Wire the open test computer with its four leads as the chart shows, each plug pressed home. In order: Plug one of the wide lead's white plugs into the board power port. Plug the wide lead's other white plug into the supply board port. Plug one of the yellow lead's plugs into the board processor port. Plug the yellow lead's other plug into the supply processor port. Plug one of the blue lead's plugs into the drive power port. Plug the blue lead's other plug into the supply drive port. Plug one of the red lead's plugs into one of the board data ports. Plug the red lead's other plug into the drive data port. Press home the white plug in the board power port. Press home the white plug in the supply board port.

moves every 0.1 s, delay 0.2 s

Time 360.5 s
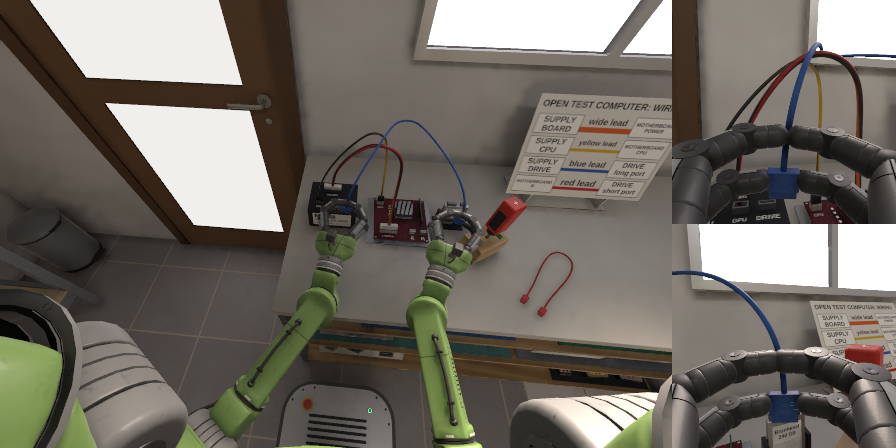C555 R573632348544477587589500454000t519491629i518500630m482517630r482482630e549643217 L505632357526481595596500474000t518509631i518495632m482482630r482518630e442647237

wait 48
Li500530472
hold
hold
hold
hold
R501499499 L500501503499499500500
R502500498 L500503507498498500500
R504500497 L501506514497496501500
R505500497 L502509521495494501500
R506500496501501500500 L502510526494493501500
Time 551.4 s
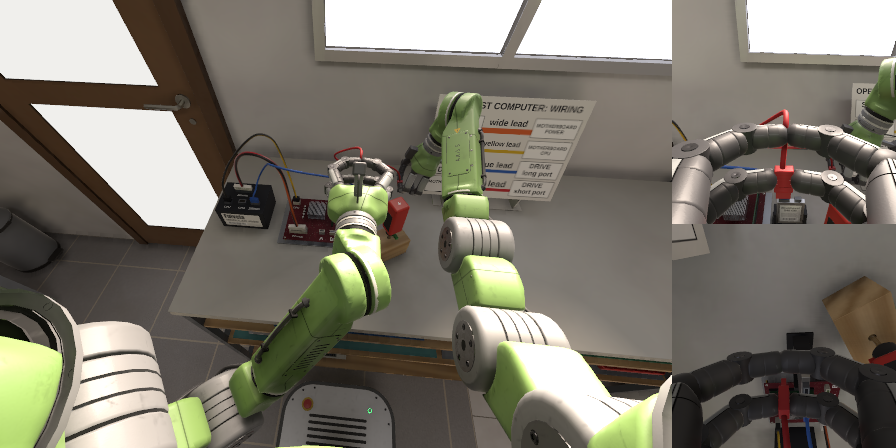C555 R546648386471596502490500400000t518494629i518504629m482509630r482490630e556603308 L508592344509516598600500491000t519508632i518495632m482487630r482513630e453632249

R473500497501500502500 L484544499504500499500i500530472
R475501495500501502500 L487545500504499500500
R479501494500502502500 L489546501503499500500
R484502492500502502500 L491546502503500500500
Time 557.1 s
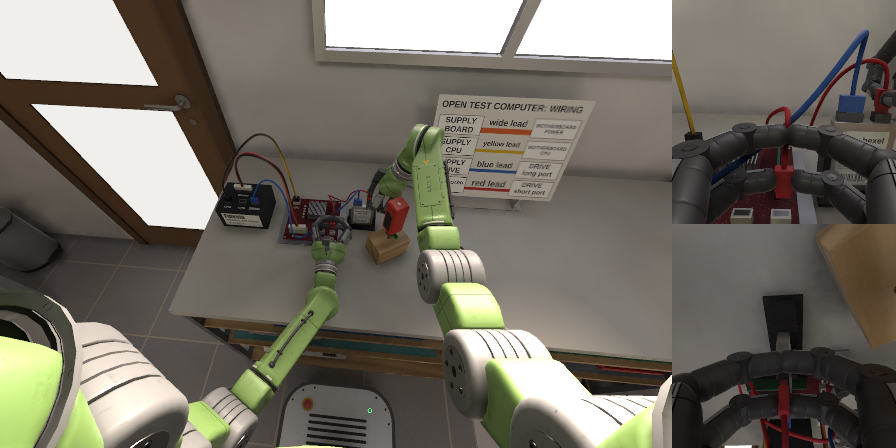C555 R526661381464593506487501401000t518494629i518504629m482509630r482490630e549616301 L496666370510498599600500490000t519508632i518495632m482487630r482513630e448648245

R499509499m500472478
R499510499
hold
hold
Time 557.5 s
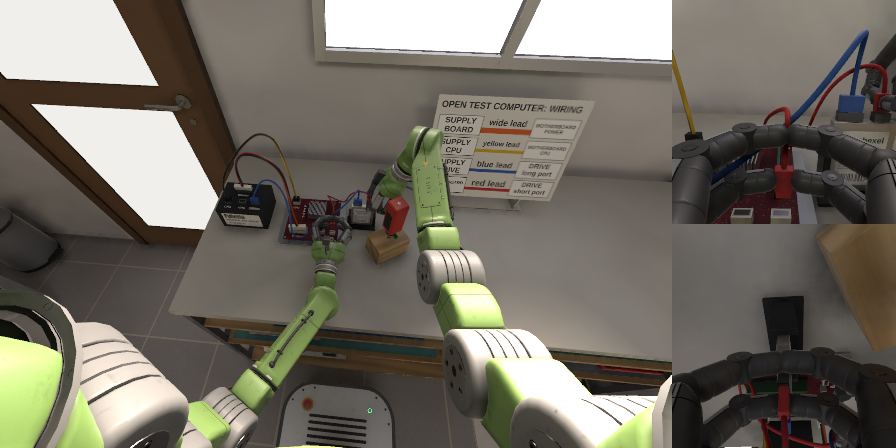C555 R526663381463593506487501401000t518494629i518504629m482509630r482490630e548617301 L496666370510499599600500490000t519508632i518495632m482487630r482513630e448648246

hold
R500503499t501516487m500473479r500527479
R500499499t501510492i500483486m500479486r500521486
R500499499t500499498i500499496m500494495r500506495
Rt500491502i500511501m500506500r500495500
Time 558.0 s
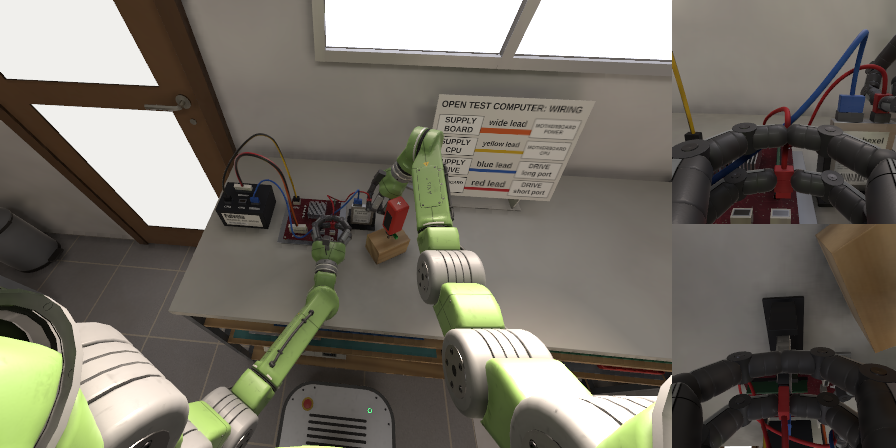C555 R526663381463593506487501401000t518494629i518504629m482509630r482490630e549617301 L496666371510499599600500490000t519508632i518495632m482487630r482513630e448648246

Rt500490502i500513502m500507501r500493501
Rt500493502m500508502r500492502
R500497498m500504501r500496501
R501496499500499500500
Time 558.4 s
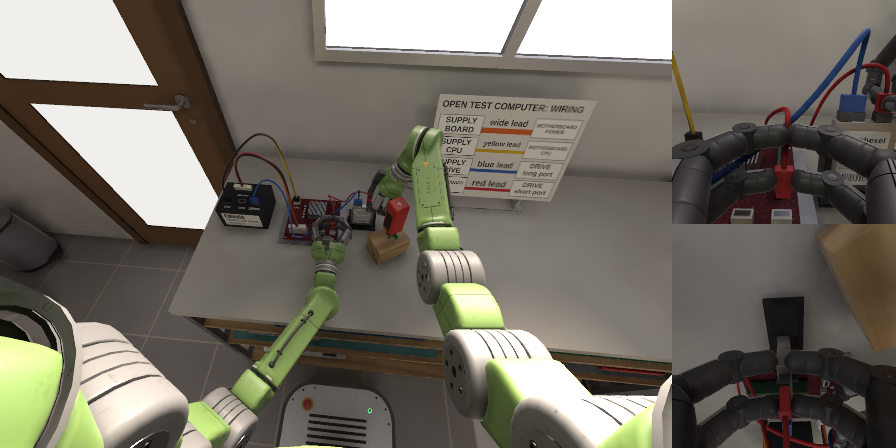C555 R526663380464593505487501401008t519486630i518511629m482513630r482487630e548617300 L496666370510499599600500490000t519508632i518495632m482487630r482513630e448648245

R502494500500497500500
R503493500500495500500m500499500
R505491501500494499500
R508490503500492499500
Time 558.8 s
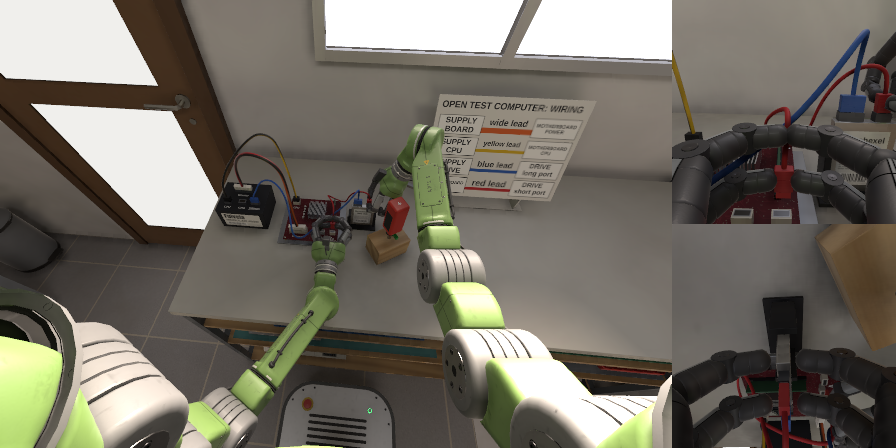C555 R527662380464593505489501401016t518484631i518516630m482517631r482483631e549616301 L496666370510499599600500490000t519508632i518495632m482487630r482513630e448648245

R511488506500491498500
R514487507500491497500
R517484509500493496500
R521482509500494496500
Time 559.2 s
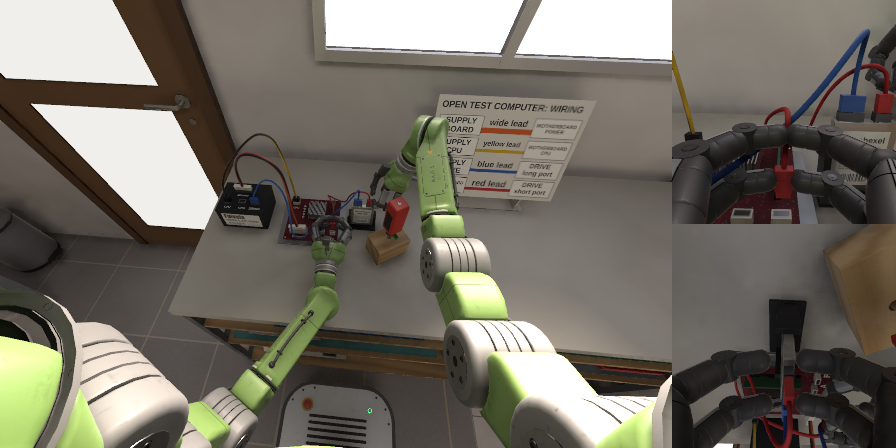C555 R530658382465594501500501400017t518484631i518516630m482516631r482483631e550611305 L496666370510499599600500490000t519508632i518495632m482487630r482513630e448648245

R525480507500496497500 L500500499
R529480504500497497500 L500501499
R531481501501498497500 L500502499500500499500
R531482499501497496500 L500504499
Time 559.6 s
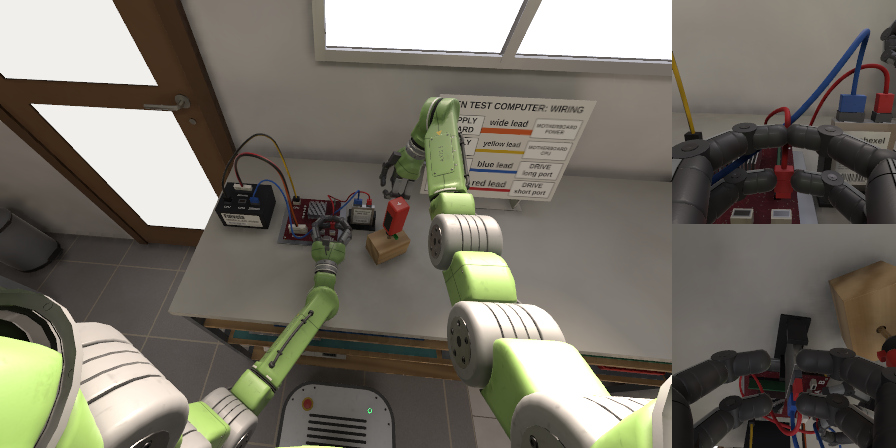C555 R538651385469595497508500400017t518484631i518516630m482516631r482483631e553601310 L496666370510499599600500490000t519508632i518495632m482487630r482513630e448648245

R532485497500496496500 L499505499501500499500
R532486496500495496500 L499505499501500499500
R531489492500495497500 L499504499
R530489490501495497500 L500504499
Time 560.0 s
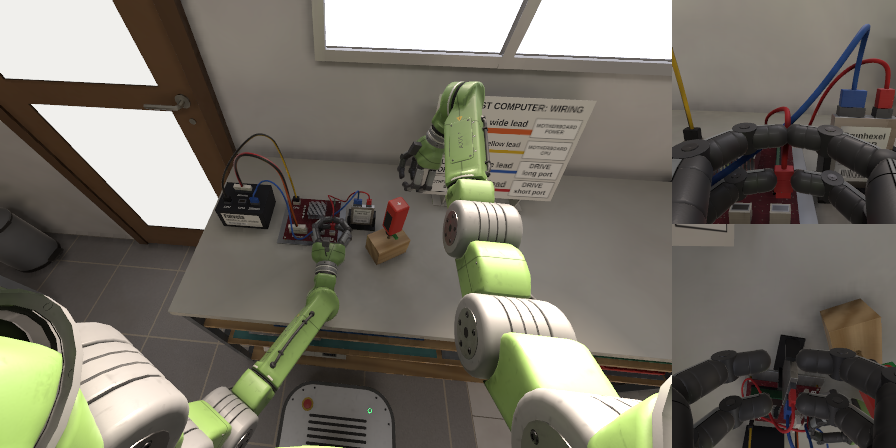C555 R551644386474596497513500401017t518484631i518516630m482516631r482483631e558595312 L496668370510498599599499490000t519508632i518495632m482487630r482513630e448648245

R526492489501496497500
R520495489500497497500 L500501499
R513497492500498498500
R508498495500498499500
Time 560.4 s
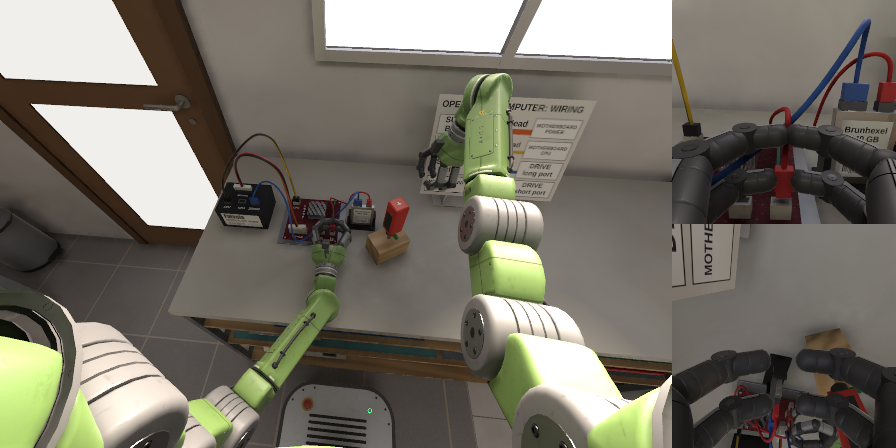C555 R564640383478597497519501402017t518484631i518516630m482516631r482483631e562592310 L496670370510498599599498490000t519508632i518495632m482487630r482513630e449648245

hold
R500499498
hold
hold
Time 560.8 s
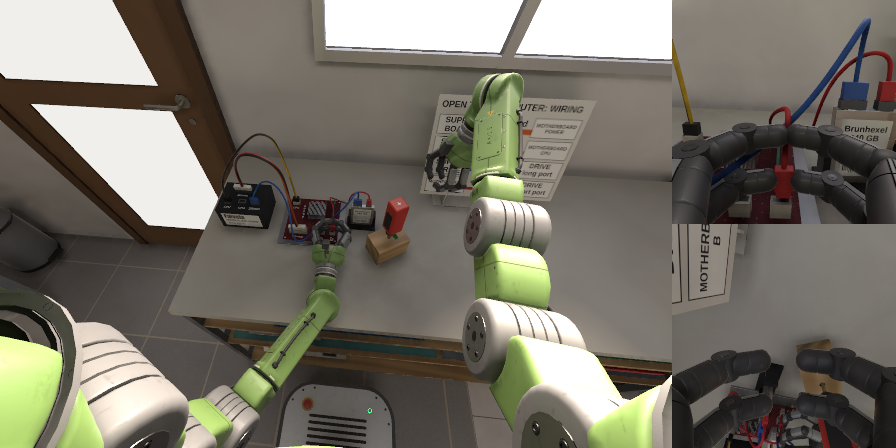C555 R568640381480598496522501402017t518484631i518516630m482516631r482483631e564592309 L496670370510498599599498490000t519508632i518495632m482487630r482513630e449648246

hold
hold
R498499498
hold
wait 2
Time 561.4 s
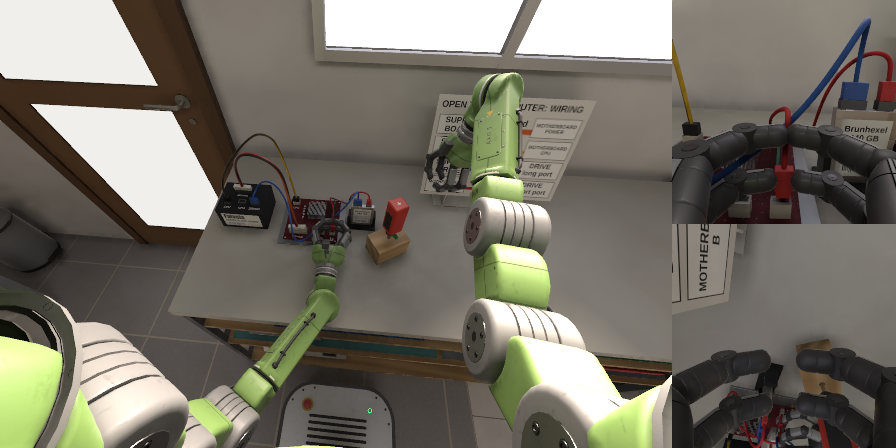C555 R568640381480598496522501402017t518484631i518516630m482516631r482483631e564592309 L496670370510498599599498490000t519508632i518495632m482487630r482513630e449648246

L498499498
L498500498
L498501498
hold
L499501499
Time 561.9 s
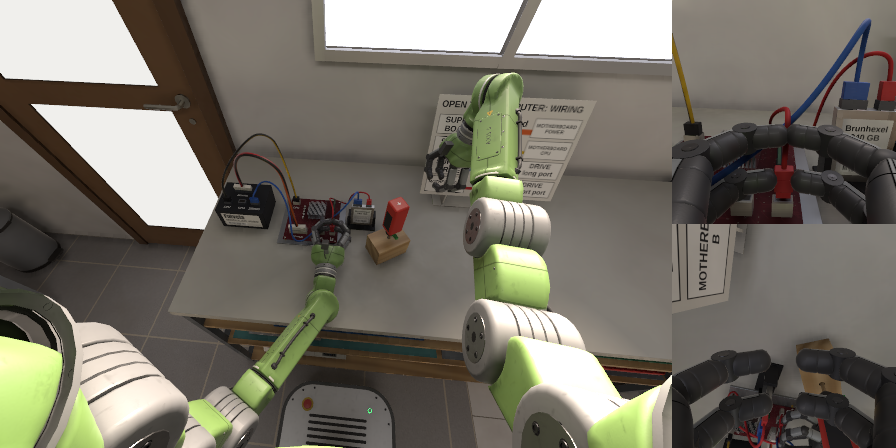C555 R567640381480598496522501402017t518484631i518516630m482516631r482483631e564592309 L495670369510498599599498490000t519508632i518495632m482487630r482513630e448648245

L500502499
L500503499
L500503499
L499504499
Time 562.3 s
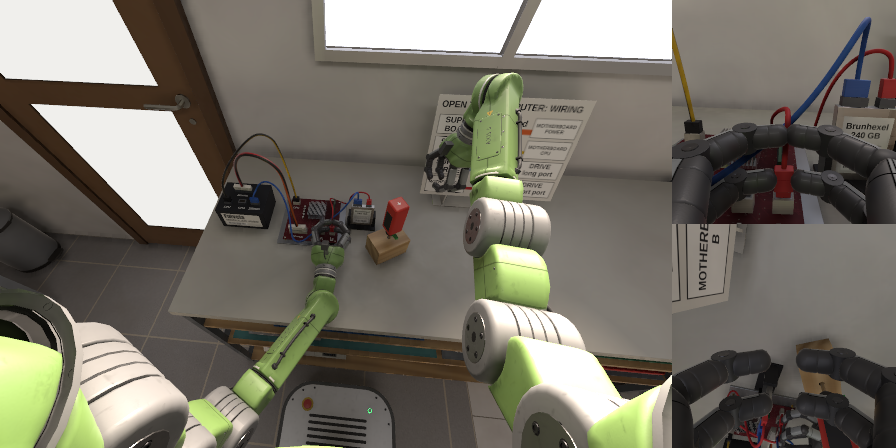C555 R567640381480598496522501402017t518484631i518516630m482516631r482483631e564592309 L495671369510498599599498490000t519508632i518495632m482487630r482513630e448648245

L499504499
L499504499
hold
hold
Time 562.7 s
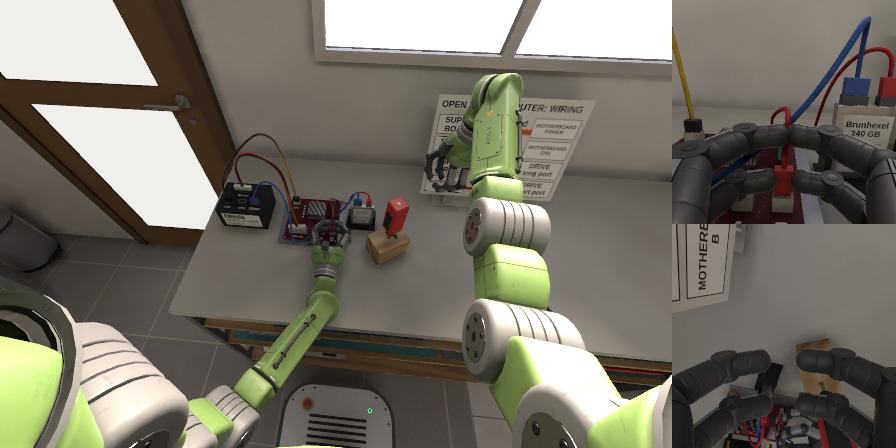C555 R567640381480598496522501402017t518484631i518516630m482516631r482483631e564592309 L495671370510497599599498490000t519508632i518495632m482487630r482513630e449649246

L499505499
L499506499
L499507499
L499509499
L499509499
L499509499
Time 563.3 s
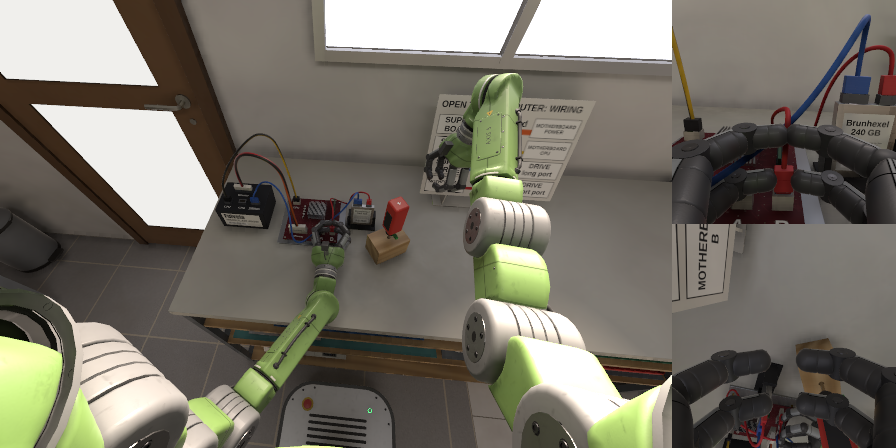C555 R568640381480598496522501402017t518484631i518516630m482516631r482483631e564592309 L495672370510497599599498490000t519508632i518495632m482487630r482513630e449649246

L499510499
L499511499m500530477
hold
hold
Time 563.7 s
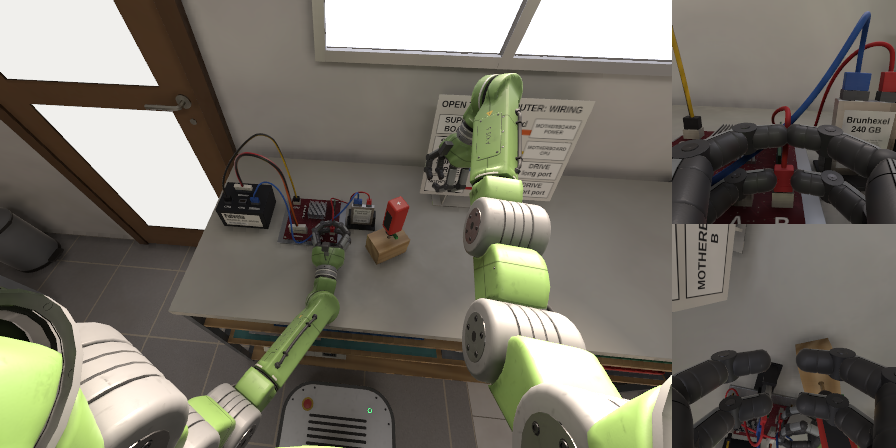C555 R568640381480598496522501402017t518484631i518516630m482516631r482483631e564592310 L495672370510497599599498490000t519508632i518495632m482487630r482513630e449649248

hold
R500500501t500497500i500503500m500503500r500498500 L499505499t500480483i500529473m500529478
Rt500491500i500508500m500509500r500492500 L499500499t500487488i500520482m500522485r500479486
Rt500487500i500513500m500514500r500487500 L499499499t500502496i500499494m500505495r500495496
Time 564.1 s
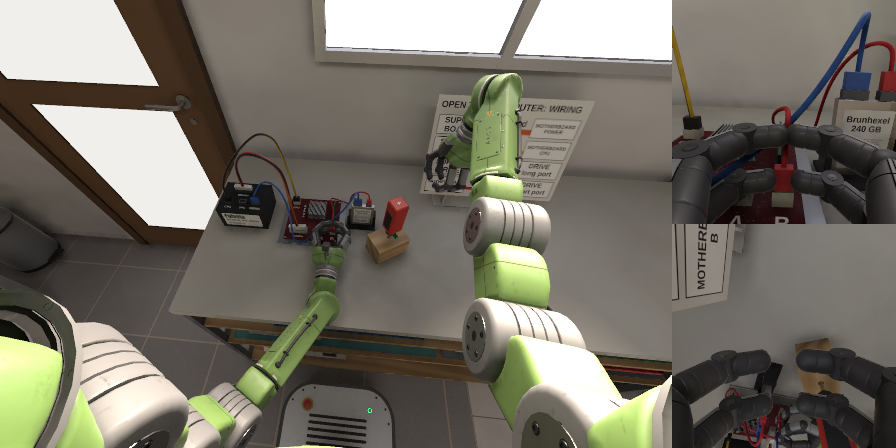C555 R568640381480598496522501402017t518484631i518517630m482516631r482483631e564592310 L495673371510497599599498490000t519508632i518495632m482487630r482513630e450649248

Rt500489500i500511500 Lt500513499i500484498m500491500r500508500
Lt499516501i500481500m500489501r500511501
Rt500498500 Lt499513501i500483502m500488501r500512501
R501498497500500499500 L500498496t500505500i500492501m500494500r500506501
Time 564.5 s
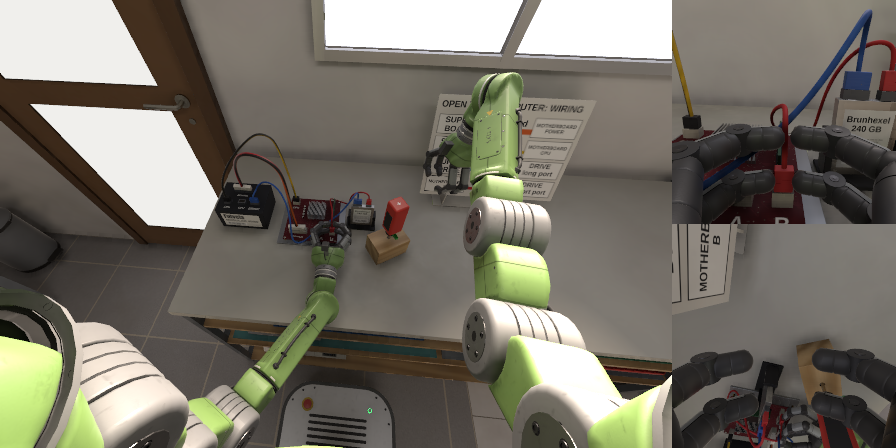C555 R568640381480598496522500402042t518470631i518529631m482529631r482471631e564592309 L495672369510498599599498490011t519515630i518488629m482484630r482516629e449649246

R503498495500499498500 L499499494t501500500i500498500m500499500r500501500
R506497493501498498500 L499499490500500501500t500499500
R509495490501498497500 L498498486
R514493487501497495500 L498496481499500501500r500499500
